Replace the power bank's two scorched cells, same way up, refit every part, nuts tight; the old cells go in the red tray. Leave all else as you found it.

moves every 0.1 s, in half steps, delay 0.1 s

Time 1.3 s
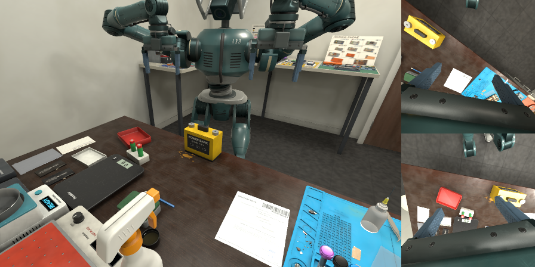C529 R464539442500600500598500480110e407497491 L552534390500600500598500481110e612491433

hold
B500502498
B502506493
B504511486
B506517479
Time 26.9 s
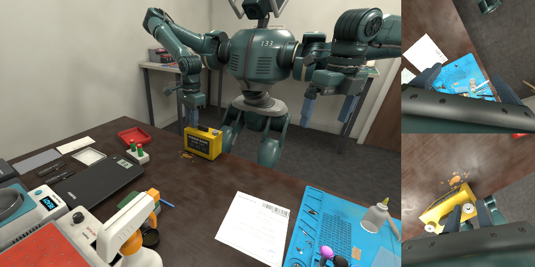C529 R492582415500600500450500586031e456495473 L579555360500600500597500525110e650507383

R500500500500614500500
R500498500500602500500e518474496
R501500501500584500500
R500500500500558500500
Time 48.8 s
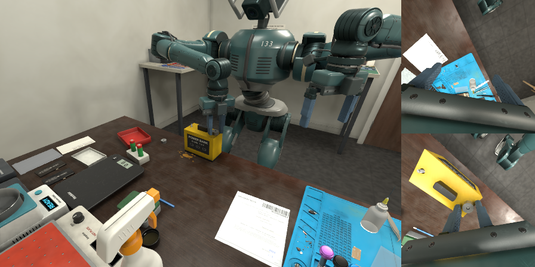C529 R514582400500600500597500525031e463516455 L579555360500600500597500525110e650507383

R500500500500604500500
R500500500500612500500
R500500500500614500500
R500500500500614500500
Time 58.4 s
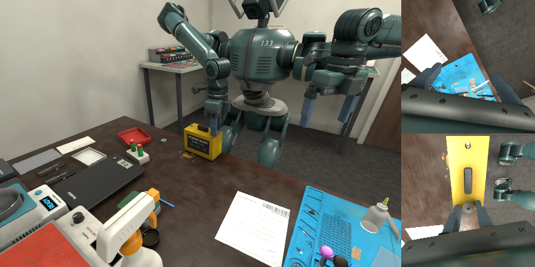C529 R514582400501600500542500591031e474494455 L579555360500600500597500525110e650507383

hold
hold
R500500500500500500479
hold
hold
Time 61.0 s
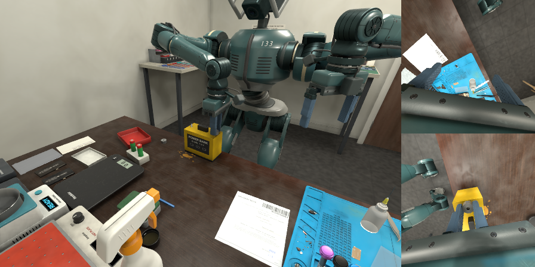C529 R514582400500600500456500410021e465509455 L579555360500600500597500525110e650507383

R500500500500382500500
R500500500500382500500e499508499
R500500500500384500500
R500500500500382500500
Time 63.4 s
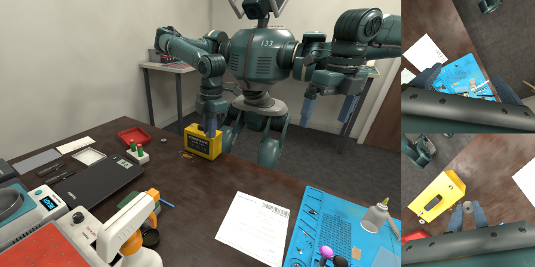C529 R507579387500600500539500408021e469512451 L579555360500600500597500525110e650507383

R481534463497604500500
R480544461497598500500
R480556461500586500500
R482570464500552500500
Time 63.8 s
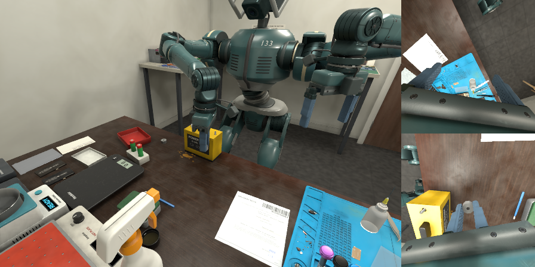C529 R503587379500600500463500407021e474517447 L579555360500600500597500525110e650507383

R486580471
R492574483
R496556493
R500536497499500501500
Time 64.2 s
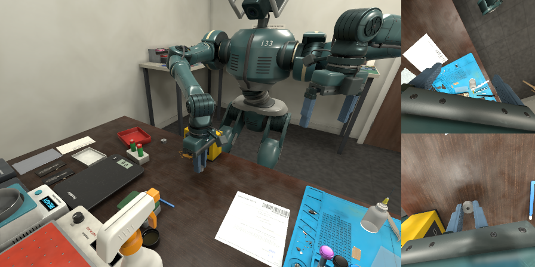C529 R500603373500600500442501418021e480528443 L579555360500600500597500525110e650507383

R500522500
hold
R500502500
hold
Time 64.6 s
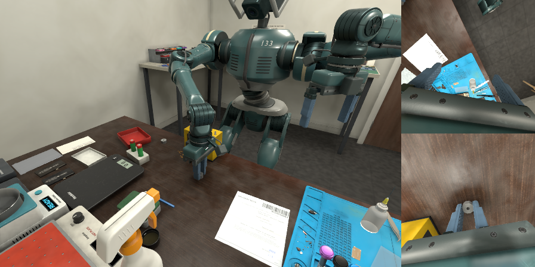C529 R500608373500600500442500418021e481531443 L579555360500600500597500525110e650507383

hold
R500504500500500500510
hold
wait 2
R500488500
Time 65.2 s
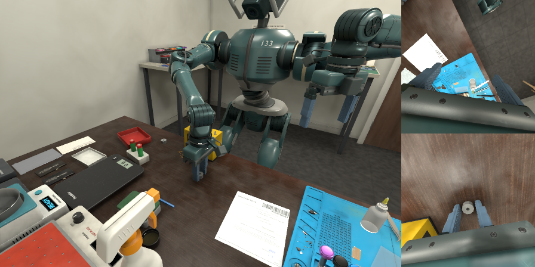C529 R500609373500600500442500418031e481532442 L579555360500600500597500525110e650507383

R500468500
R501442504
R501418513
R501404530e466430519
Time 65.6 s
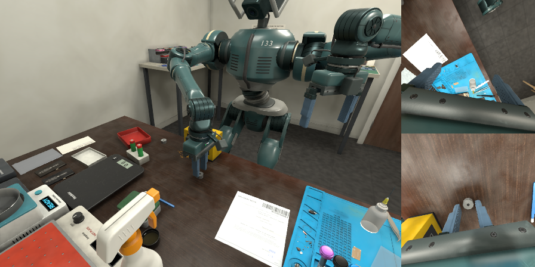C529 R500602373500600500442500418031e480528443 L579555360500600500597500525110e650507383

R503402550e452422537
R505416572e444432548
R509436594501500499500e439438561
R509454602
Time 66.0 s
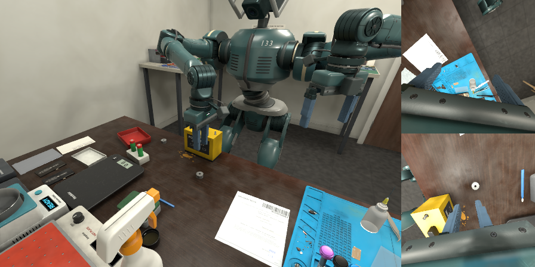C529 R501580385500600499443499418031e467509454 L579555360500600500597500525110e650507383

R509464599
R509474582
R507484560
R503492535
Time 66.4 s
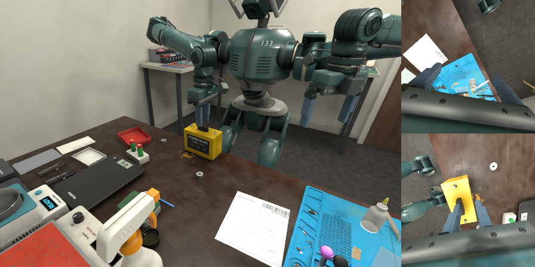C529 R502573403500600499443499418031e459503463 L579555360500600500597500525110e650507383

R501496516
R500500503
hold
hold
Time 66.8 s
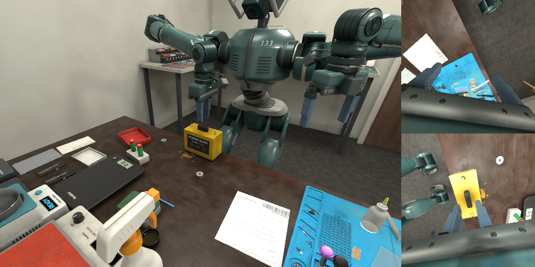C529 R503572408500600499443499418031e457502466 L579555360500600500597500525110e650507383

hold
R500518500
R500534500
R500542500
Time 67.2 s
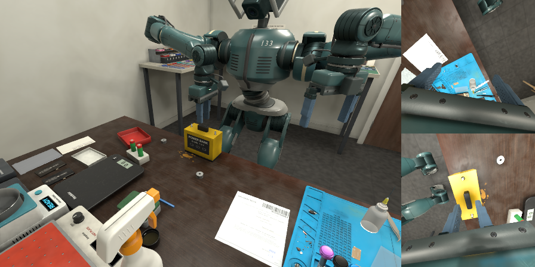C529 R503575408500600500443500418031e457503466 L579555360500600500597500525110e650507383

R500540500
R500532500
R500522500
hold
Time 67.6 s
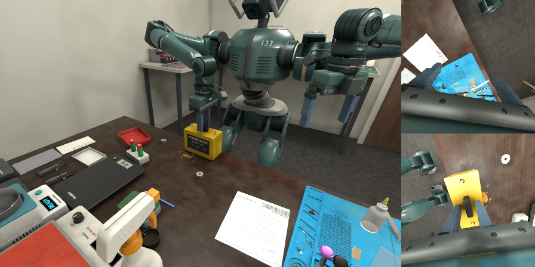C529 R503582408500600500443500418031e457507464 L579555360500600500597500525110e650507383

R500504500
R500500500
hold
R500500500500500500476
R500500500
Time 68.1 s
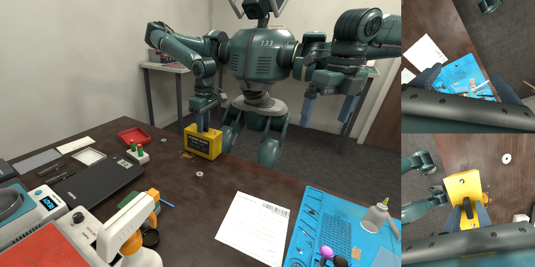C529 R503583408500600500443500418031e457508464 L579555360500600500597500525110e650507383

hold
hold
hold
hold
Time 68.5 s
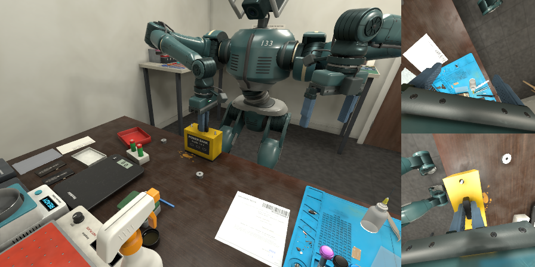C529 R503583408500600500443500418013e457508464 L579555360500600500597500525110e650507383

R500496500
R500480500
R500460500
R500444500
R500434500
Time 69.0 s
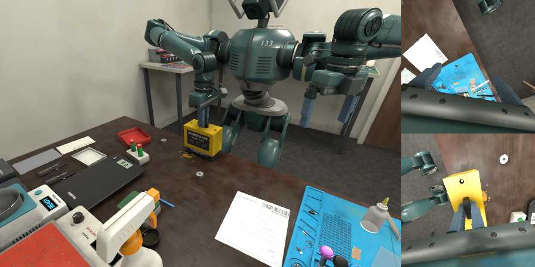C529 R503578408500600500443500418013e457506465 L579555360500600500597500525110e650507383

R499432499
R499432499e507466510
R500426500e508462511
R499424499e508466511
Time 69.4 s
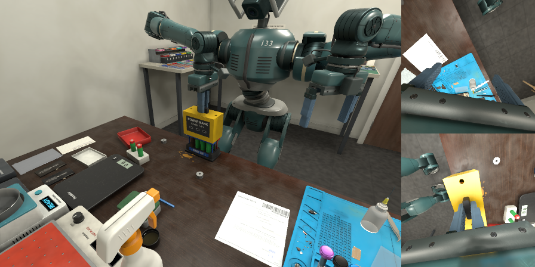C529 R503563408500600500443500418013e458499467 L579555360500600500597500525110e650507383

R493430493e510472507
R483446483
R467482465
R450518451
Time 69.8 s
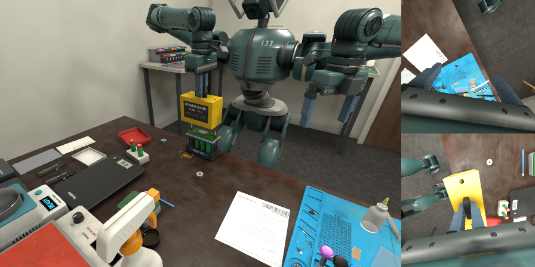C529 R500549405500600500443500418013e460493469 L579555360500600500597500525110e650507383

R439548439
R436564436
R442576442
R450580454
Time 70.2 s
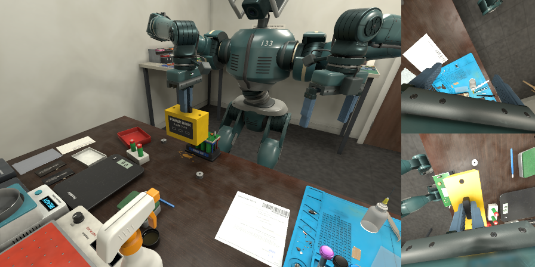C529 R487560392500600500443501418013e460501463 L579555360500600500597500525110e650507383

R467586468
R483584483
R496570493e503528489
R499552499
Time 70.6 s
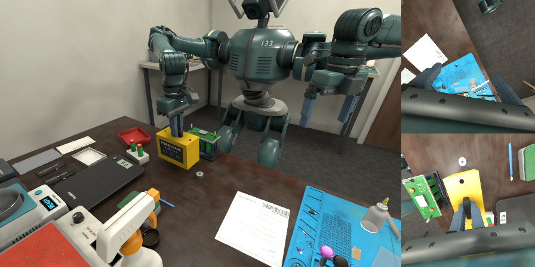C529 R481578386500600500443500418013e461511458 L579555360500600500597500525110e650507383

R500532500
R500520500
R500508500
hold
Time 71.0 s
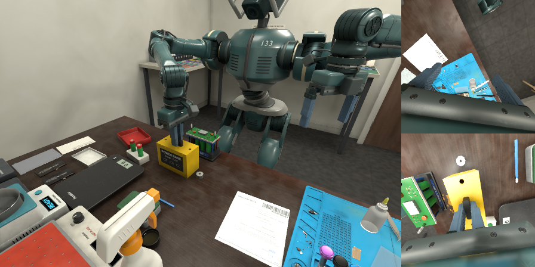C529 R481585386500600500443500418013e461515457 L579555360500600500597500525110e650507383

hold
R501500501500500500511
hold
hold
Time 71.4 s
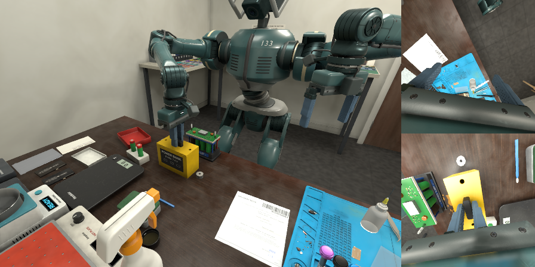C529 R481585386500600500443500418023e461515457 L579555360500600500597500525110e650507383

hold
R500490500
R500472500
R504452504
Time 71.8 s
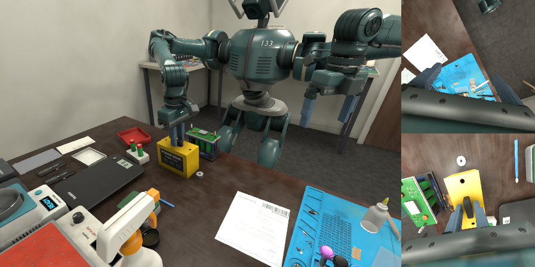C529 R481584386500600500443500418024e461514458 L579555360500600500597500525110e650507383

R514438514
R533450535500500500540
R557478556501502499540
R572506570501502499540
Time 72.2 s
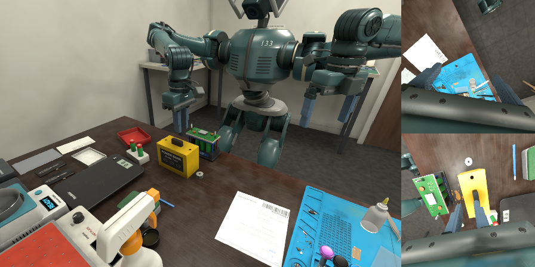C529 R486573392500600499443500418029e460508461 L579555360500600500597500525110e650507383

R575522572500500500534
R562526562
R544522543e498494504
R526514525
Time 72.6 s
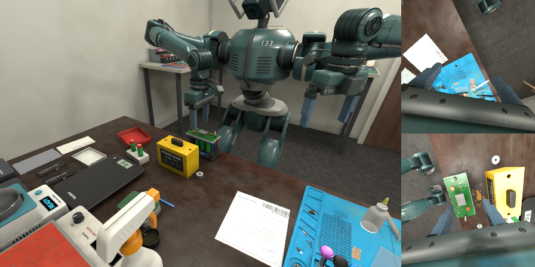C529 R501577406500600499442499418065e457506465 L579555360500600500597500525110e650507383

hold
R501500501
hold
hold
hold
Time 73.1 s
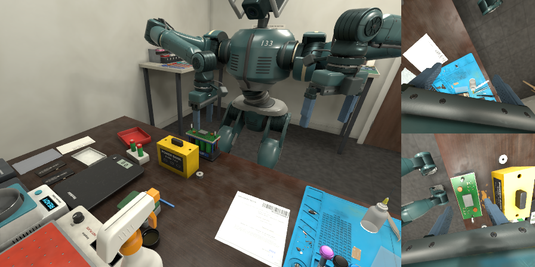C529 R503578408500600500442500418068e457505465 L579555360500600500597500525110e650507383

hold
R500518500
R499534501
R499542501
R501538501
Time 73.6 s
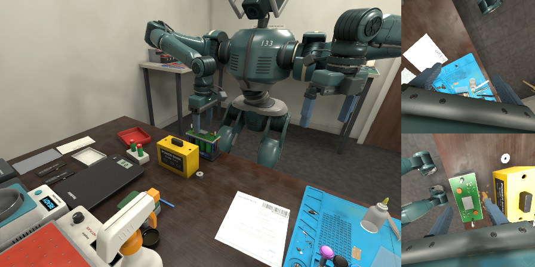C529 R503584408500600500442500418068e457508464 L579555360500600500597500525110e650507383

R500530500
R500520500
R500510500
hold
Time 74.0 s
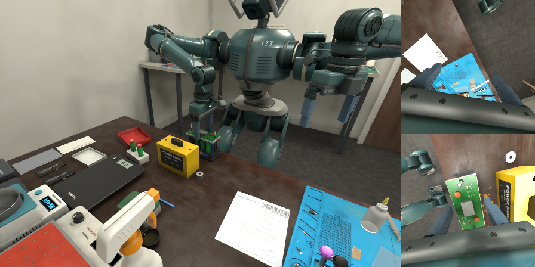C529 R503589408500600500442500418068e457510463 L579555360500600500597500525110e650507383

hold
R500500500500500500478
hold
hold
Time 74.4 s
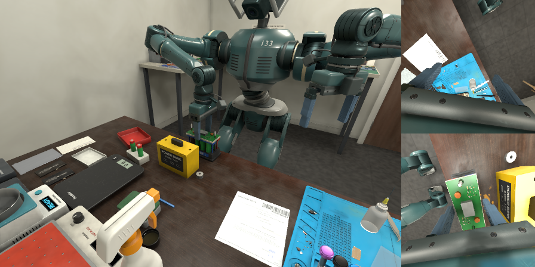C529 R503589408500600500442500418057e457511463 L579555360500600500597500525110e650507383

hold
R500498500
R500482500
R500464500
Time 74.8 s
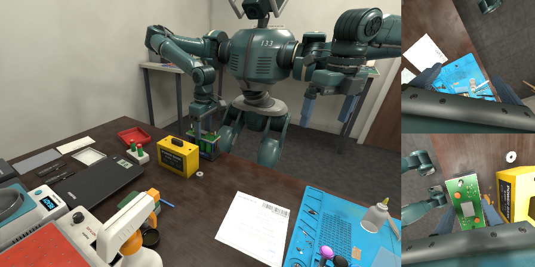C529 R503589408500600500442500418055e457511463 L579555360500600500597500525110e650507383

R501452499
R506446494
R525444479
R550442463e542470466
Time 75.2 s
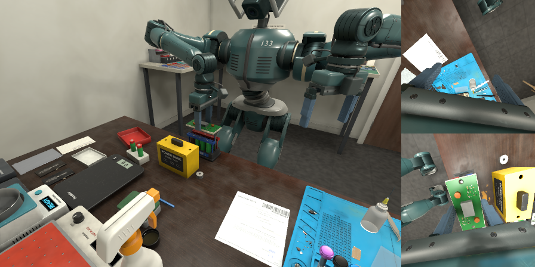C529 R504578407500600500442500418055e457506464 L579555360500600500597500525110e650507383

R572448448e563472448
R581458440
R581488440
R570520449
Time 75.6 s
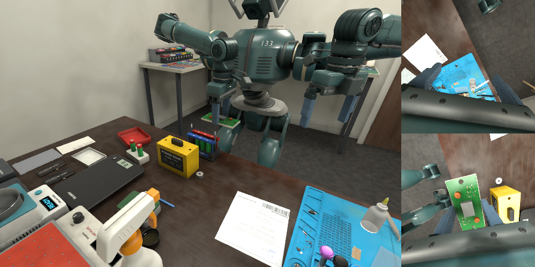C529 R519568395500600500442500418055e470501454 L579555360500600500597500525110e650507383

R553554463
R536578474
R522592482
R514596489
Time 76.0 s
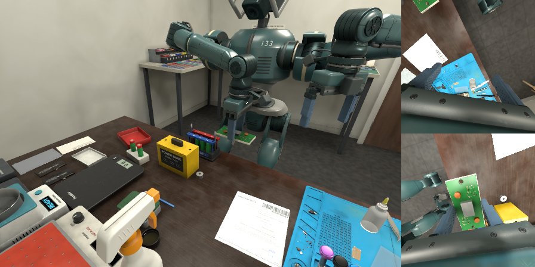C529 R530581388500600500442500418055e481508445 L579555360500600500597500525110e650507383

R510596493
R506590497
R503574500500498500500
R500556500
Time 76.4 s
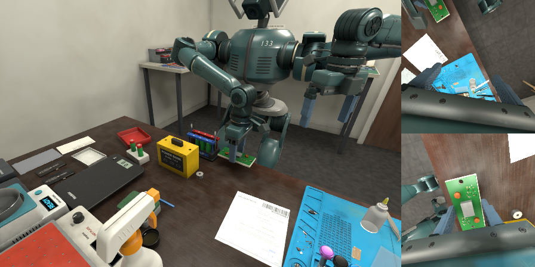C529 R532601387500600500442500418055e485520441 L579555360500600500597500525110e650507383

R500536500
R501522499
hold
hold
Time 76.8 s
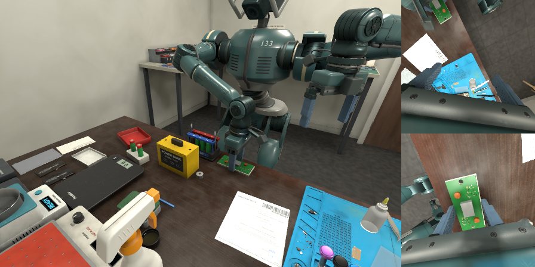C529 R532608387500600500443500418055e486526440 L579555360500600500597500525110e650507383

hold
R499500501500500500510
hold
hold
hold
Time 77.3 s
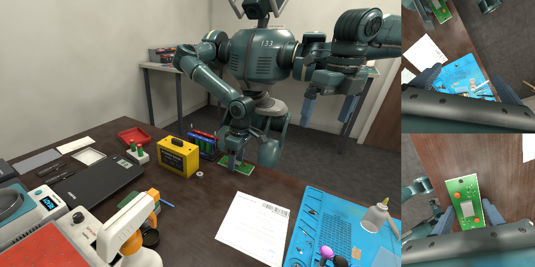C529 R532608387500600500443500418064e486526440 L579555360500600500597500525110e650507383

R500496500
R500478500
R500456500
R494426503
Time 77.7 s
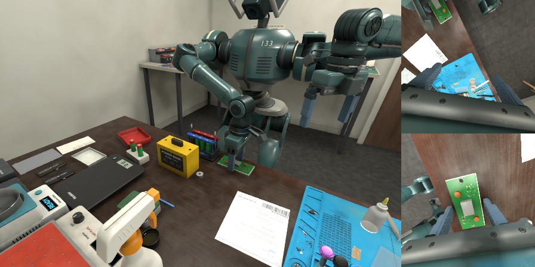C529 R532606387500600500443500418065e486525440 L579555360500600500597500525110e650507383

R483404508500502500460e476434518
R461396520500502500460
R443400533501500499460
R421422545501500499468
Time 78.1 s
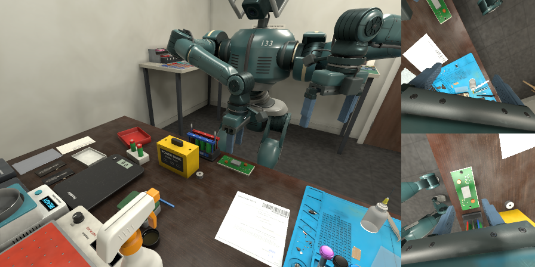C529 R528587389500600500442500418053e480512444 L579555360500600500597500525110e650507383

R407446553
R404474556
R413496550
R441518534
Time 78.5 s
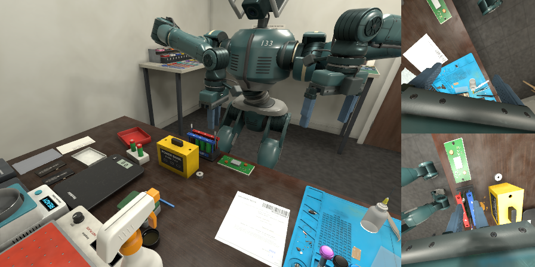C529 R509575400500600500442500418021e464504458 L579555360500600500597500525110e650507383

R471530516
R491524505
R497510503
hold
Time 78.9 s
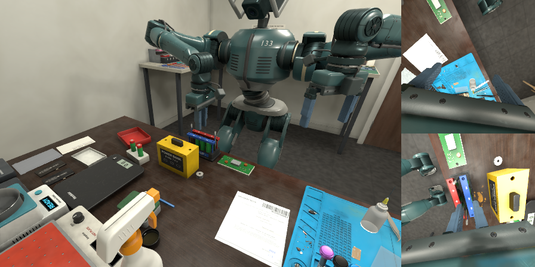C529 R501579404500600500442500418021e458506464 L579555360500600500597500525110e650507383

hold
R500518500
R500536500
R500546500
